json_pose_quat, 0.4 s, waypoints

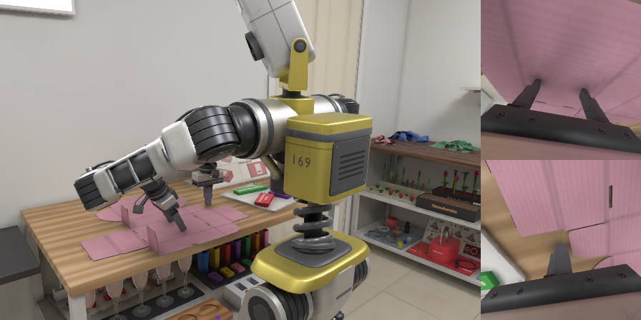R 544 -143 18, 0 0 -100, 9 100 0, 0. L 454 54 18, -4 -44 -90, 100 -10 0, 75. Base. Camera -507 647 505, 72 -65 -24, -67 -74 1
{"right": {"position": [0.544, -0.143, 0.018], "rotation": [0.000, 0.045, 0.999, 0.002], "gripper": 0.000}, "left": {"position": [0.454, 0.054, 0.018], "rotation": [0.155, 0.721, 0.654, -0.169], "gripper": 0.075}, "base": [0.000, 0.000, 0.000]}

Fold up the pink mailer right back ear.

{"right": {"position": [0.547, -0.142, 0.015], "rotation": [-0.001, 0.045, 0.999, 0.002]}, "left": {"position": [0.454, 0.055, 0.003], "rotation": [0.151, 0.720, 0.656, -0.167], "gripper": 0.076}}
